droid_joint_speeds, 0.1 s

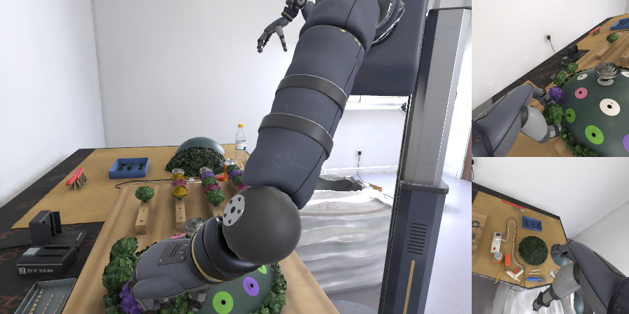R joints 69 77 -28 114 81 -98 30, 456 -393 604, 0 0 -100, 100 0 0, 96, tips 15 -12 123, 21 106 124, 4 106 125, -13 107 122, -28 104 102. L joints 43 86 -122 51 47 54 72, 284 692 176, 18 -29 -94, -98 -14 -14, 38, tips 15 -19 124, 23 -72 126, 6 -72 125, -10 -43 56, -22 -42 50. Torso joints 837. Base. Camera 71 1004 471, 36 -90 -24, -93 -37 1

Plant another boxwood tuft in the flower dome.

[0.00, 0.00, 0.00, 0.00, 0.00, 0.00, 0.00, 0.00, 0.000, 0.000, 0.000, 0.000, 0.000, 0.000, 0.000, 0.000, 0.000, 0.000, 0.000, 0.000, 0.000, 0.000, 0.000, -0.08, -0.07, 0.00, 0.03, 0.14, -0.03, -0.12, 0.76, 0.000, 0.000, 0.000, 0.000, 0.000, 0.000, 0.000, 0.000, 0.000, 0.000, 0.000, 0.000, 0.000, 0.000, 0.000, 0.000, 0.000, 0.000, 0.00]
